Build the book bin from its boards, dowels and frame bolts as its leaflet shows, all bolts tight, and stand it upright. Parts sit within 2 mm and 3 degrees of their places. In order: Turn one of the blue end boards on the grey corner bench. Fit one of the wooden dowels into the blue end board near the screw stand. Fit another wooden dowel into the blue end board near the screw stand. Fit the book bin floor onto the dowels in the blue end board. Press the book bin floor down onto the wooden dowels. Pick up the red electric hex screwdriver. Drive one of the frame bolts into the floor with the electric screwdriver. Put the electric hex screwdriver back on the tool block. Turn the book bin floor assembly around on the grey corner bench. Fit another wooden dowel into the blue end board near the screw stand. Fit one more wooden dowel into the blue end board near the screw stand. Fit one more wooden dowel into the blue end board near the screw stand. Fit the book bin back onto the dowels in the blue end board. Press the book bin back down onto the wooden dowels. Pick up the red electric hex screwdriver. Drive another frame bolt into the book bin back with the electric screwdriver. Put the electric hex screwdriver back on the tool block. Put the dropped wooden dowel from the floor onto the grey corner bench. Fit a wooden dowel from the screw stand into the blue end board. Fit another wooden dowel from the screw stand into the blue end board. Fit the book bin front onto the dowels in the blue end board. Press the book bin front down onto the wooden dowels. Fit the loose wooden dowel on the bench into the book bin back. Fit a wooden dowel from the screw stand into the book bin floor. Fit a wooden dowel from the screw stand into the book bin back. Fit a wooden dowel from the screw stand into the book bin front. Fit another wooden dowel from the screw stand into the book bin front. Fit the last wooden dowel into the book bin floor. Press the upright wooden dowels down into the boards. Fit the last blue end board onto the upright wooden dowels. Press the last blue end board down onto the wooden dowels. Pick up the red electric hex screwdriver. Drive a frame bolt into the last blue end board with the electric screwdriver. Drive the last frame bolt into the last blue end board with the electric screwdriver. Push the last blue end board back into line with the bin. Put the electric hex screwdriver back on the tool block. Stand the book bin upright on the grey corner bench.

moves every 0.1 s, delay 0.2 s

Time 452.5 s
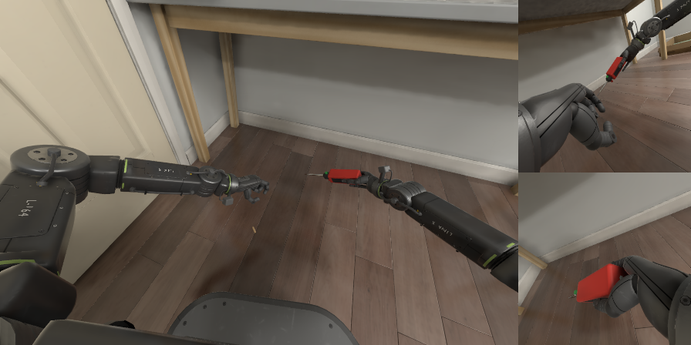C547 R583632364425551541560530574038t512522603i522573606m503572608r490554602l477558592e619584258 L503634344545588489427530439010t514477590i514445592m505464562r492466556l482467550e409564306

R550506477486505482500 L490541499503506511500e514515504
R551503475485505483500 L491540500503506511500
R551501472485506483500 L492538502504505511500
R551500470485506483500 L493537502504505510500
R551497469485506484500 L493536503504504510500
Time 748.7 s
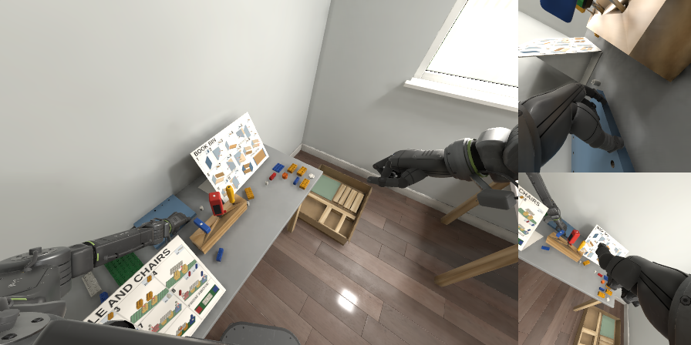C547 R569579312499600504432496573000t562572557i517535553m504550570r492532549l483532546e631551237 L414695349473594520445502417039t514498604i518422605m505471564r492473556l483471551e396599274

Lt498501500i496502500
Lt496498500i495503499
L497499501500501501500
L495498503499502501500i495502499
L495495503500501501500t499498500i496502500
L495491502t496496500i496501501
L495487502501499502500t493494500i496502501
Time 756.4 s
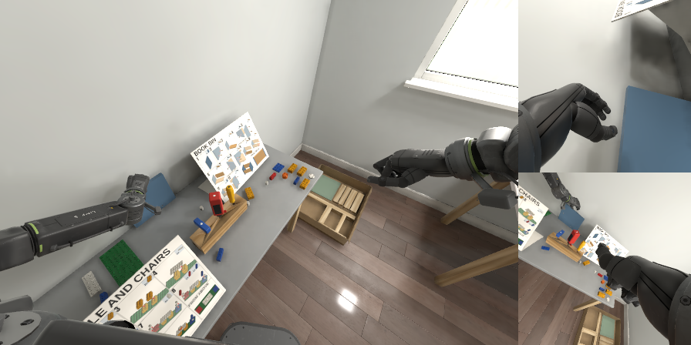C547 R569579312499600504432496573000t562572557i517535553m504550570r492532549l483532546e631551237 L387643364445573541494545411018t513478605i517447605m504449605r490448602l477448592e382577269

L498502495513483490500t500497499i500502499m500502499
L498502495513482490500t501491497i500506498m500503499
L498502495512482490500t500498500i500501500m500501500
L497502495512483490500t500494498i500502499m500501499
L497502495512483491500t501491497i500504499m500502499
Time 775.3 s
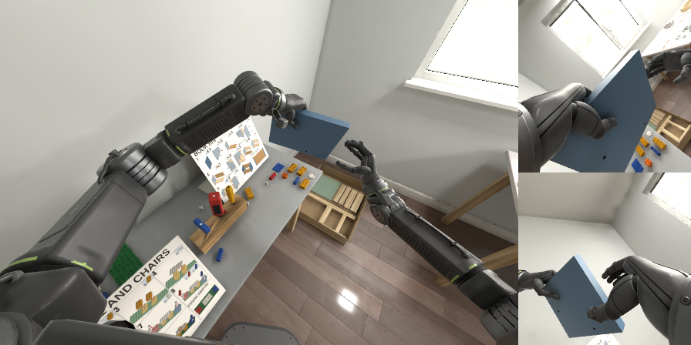C547 R565594359411484542543441569055t513506604i518573605m504573605r490573602l477575592e611598254 L529578373525593527425536445012t518470603i518440608m502452605r490458600l479460590e437570315

R479493516501494499500
R475494511
R473494508
R473495507
R474495507
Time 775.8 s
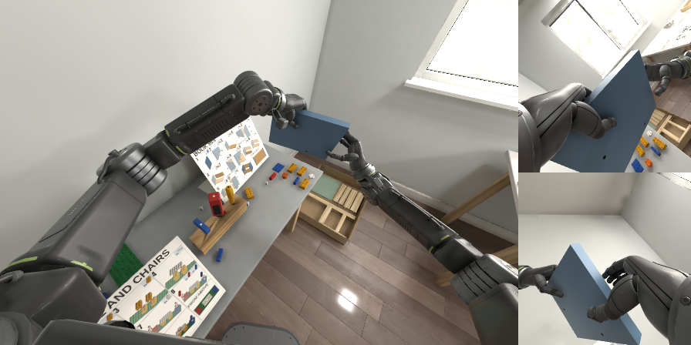C547 R558592367406485530533440573055t513506604i518573605m504573605r490573602l477575592e605595267 L529578372525593527425536445012t518470603i518440608m502452605r490458600l479460590e437570314

R481496504
hold
L499498498
hold
hold
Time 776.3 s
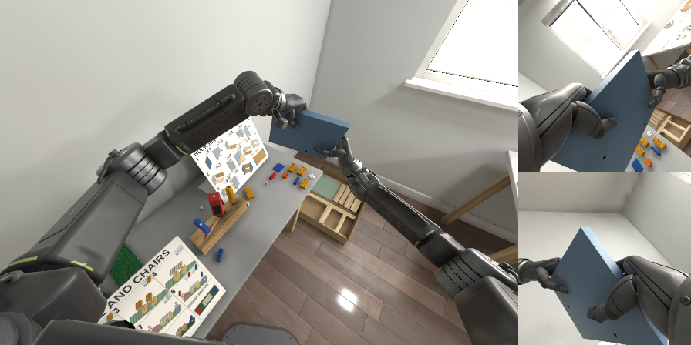C547 R549590370406485531533440573055t513506604i518573605m504573605r490573602l477575592e601597271 L529578372525593527425536445012t518470603i518440608m502452605r490458600l479460590e437570314

hold
R499499499
Rt502514500i500488500m500488500r500487500l499500500
Rt502523501i501490502m499490502r499488501
Rt503531496i501490501m499490501r499488501
Rt504530493i500490500m500490500r500489500l500499500
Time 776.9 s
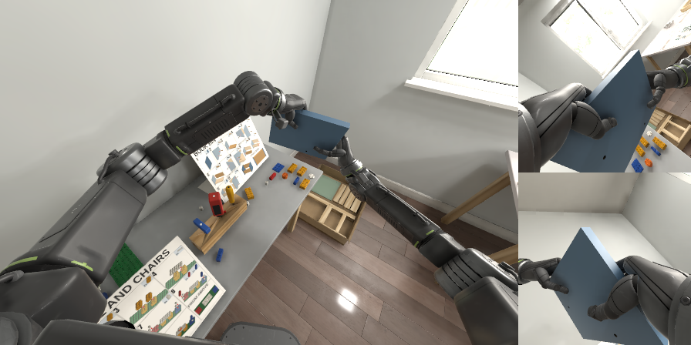C547 R549590370406485531533440573043t514512605i518568606m504568605r490567603l477575592e601597271 L529578372525593527425536445012t518470603i518440608m502452605r490458600l479460590e437570315

Rt504530489i499487499m500488499r501489499
Rt504532484i499488499m500489499l500499500
Rt503532483i499488498m500492499l500498500
Rt502532482i499486497m501488497l500497500
Rt502532482m501487496r500496499l501497500
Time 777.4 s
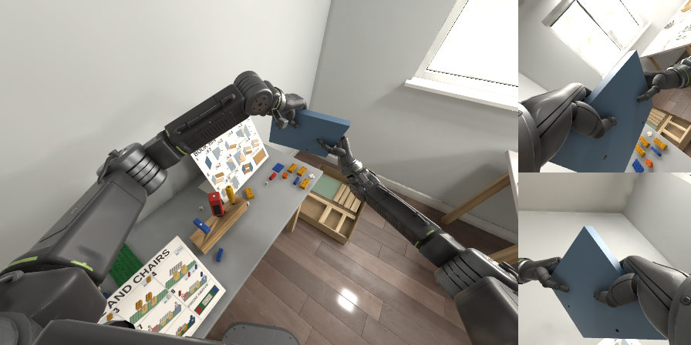C547 R549591370406486530533440573012t516534604i518561607m503556607r490552603l476573592e601597271 L529578373526593527425537445012t519469603i518439608m501451605r490458600l479460590e437570315

Rr499495499
Rr499494498
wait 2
R499496499 L499496497
R499489499e499490503 L499489497e501488501
R499480499e499481502 L499480497e501480501
R499473498e499475502 L499473498e501473501
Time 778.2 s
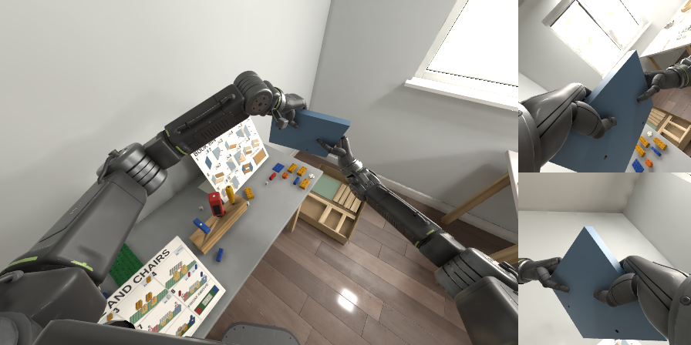C547 R549590370406486530532440573011t516533604i518560607m503555607r488550602l477570592e601597271 L529578373526593527425537445012t519469603i518439608m501451605r490458600l479460590e437570315

R499472498e498475502 L499472497e502473500
R499476498e497476502 L498476497e501476500
R499485499e496484503 L499485498
hold
hold
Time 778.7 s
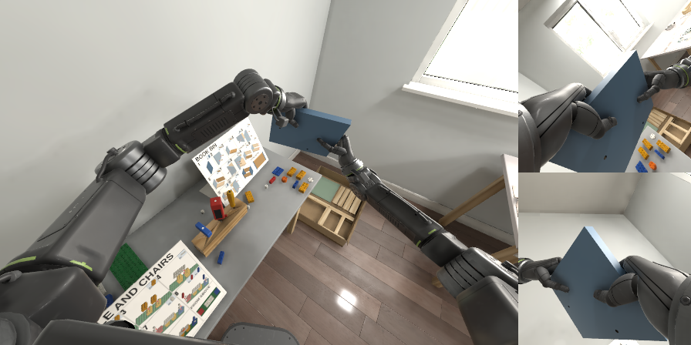C547 R549590370406486530532439573011t516533604i518560607m503555607r488550602l477570592e601596271 L529577372526593527425537445012t519469603i518439608m501451605r490458600l479460590e437569315

hold
hold
hold
R499498495497501497500 L497501495497501496500
R500498491494502493500 L497505495494502492500
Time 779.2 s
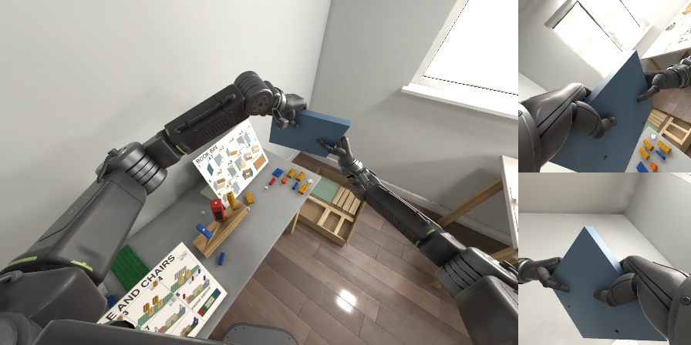C547 R549591370406486530533440573011t516533604i517560607m503555607r488550602l477570592e601596271 L529578373526593527425537445012t519469603i518439608m501451605r490458600l479460590e437570314

R502498487490503489500 L496509494490503488500
R503497485488504486500 L496512493488503486500
R503498484486504484500 L496515492486503484500
R502498483486504484500 L496516491486504484500
R501498484486504483500 L496517491486504483500
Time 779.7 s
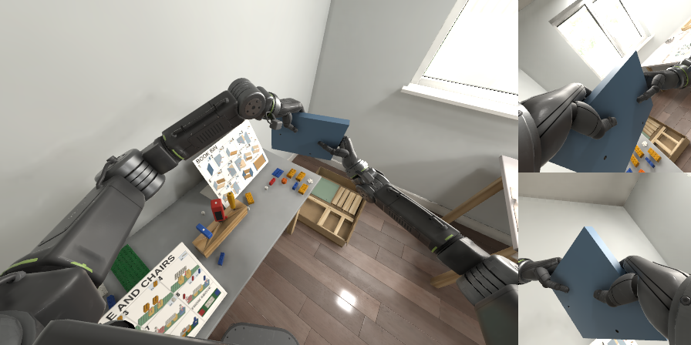C547 R550591367406499534528444578011t516533604i517560607m503554607r488550602l477570592e608593266 L528581371537591517428540444012t519469603i518439608m501451605r490458600l479460590e435574313

R500498485486503483500 L497518491486504483500
R500498486486503483500 L497518492485503483500
R499498486486504484500 L498519491485503484500
R499498486486504484500 L499519491486504484500
R498499486486504483500 L500519490486504483500
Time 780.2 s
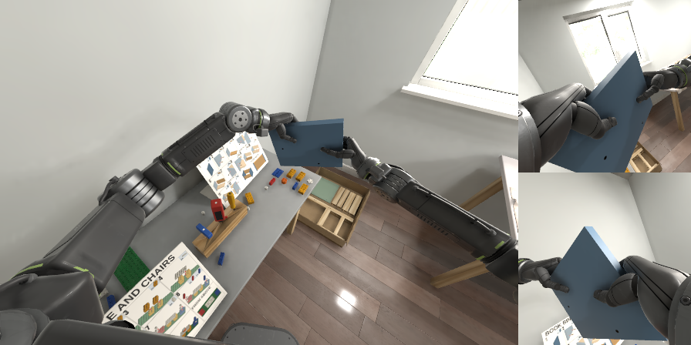C547 R551592361411530535519456588011t516533604i517560607m503554607r488550602l477570592e618582259 L528588368559581496435544438012t519469603i518439608m501452604r490458599l479460590e432585309

R498499487486504483500 L500520489486504483500
R498500488485504483500 L500521489485503483500
R497500489485504483500 L501521489486503484500
R497501489486504483500 L502522488486504484500
R496501489486504483500 L502522488486504483500
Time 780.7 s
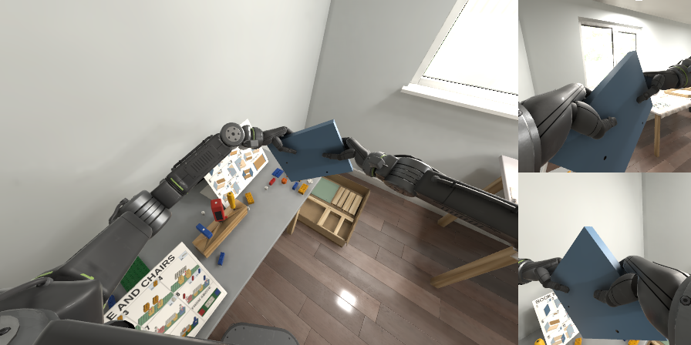C547 R551593356423557530515471594011t516533604i517560607m503554607r488550602l477570592e623566259 L529597364576561477443545432012t519469603i518439608m501452604r490458599l479460590e435597303

R496502490486504483500 L503522487485504483500
R495502490485503483500 L504522487485504483500
R495502491486503483500 L504521486486504484500
R495502492488503485500e489484519 L504519487488503486500
R496502493490503487500 L503515489490502488500
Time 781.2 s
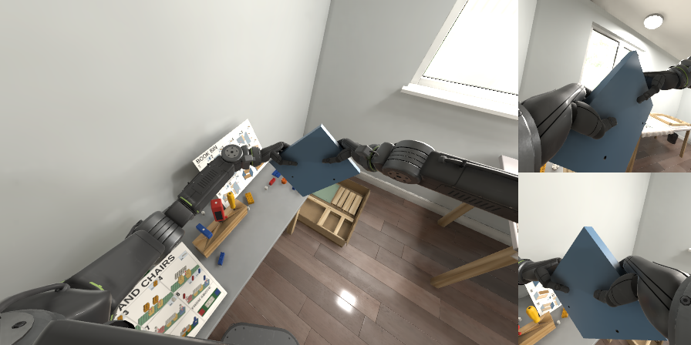C547 R550595351441579519516488598011t516533604i517560607m503555607r488550602l477570592e622556264 L530606359586534462450543425012t519469603i518439608m501452604r490458599l479460590e442607295

L502509492
R498500497497501495500 L501503495497501496500
L499500497
hold
hold
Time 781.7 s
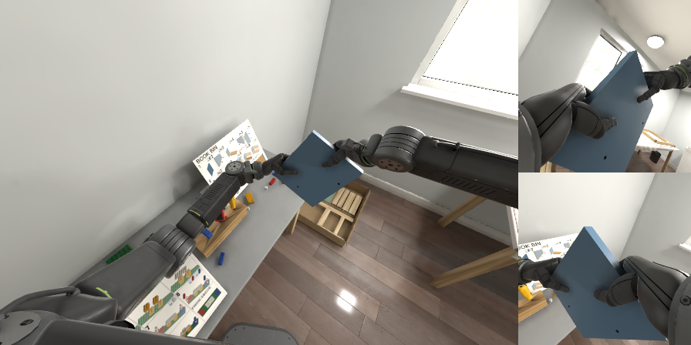C547 R550597349455589509517499598011t516533604i517560607m503555607r488550602l477570592e619552269 L532611355589515456454540421012t519469603i518439608m501452604r490458599l479460590e448612291

L499499498t496479489i500502500m502511494r500503499
Lt498492497i500501500m501504498r500501500
Lt500501500i500499500m500499500r500499500
Lt500501500i500499500l500498500
Lt499502500i500498500m500498500r500498500l500497500
Rr503500500 L499499498500500501500t499502500i500497500m500498500r500497500l500496500
Rr504500500 Lt498505500i500496499m500494500r500495500l498493501
